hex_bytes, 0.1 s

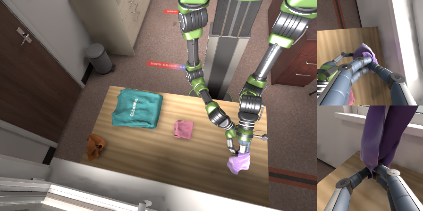R 320 1060 209, 16 41 -90, -95 -19 -25, 0, tips 0 -6 146, 12 3 148, -12 3 147. L 297 880 187, 16 91 -39, -48 -27 -83, 0, tips 0 5 145, 12 -6 147, -12 -7 147. Base. Camera 2022, -10 89 44, 99 11 0

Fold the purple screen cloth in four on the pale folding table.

800800800800800800FF88008008008008008008008008008027F67FC800800800FFF800800800800800800800800800800800800
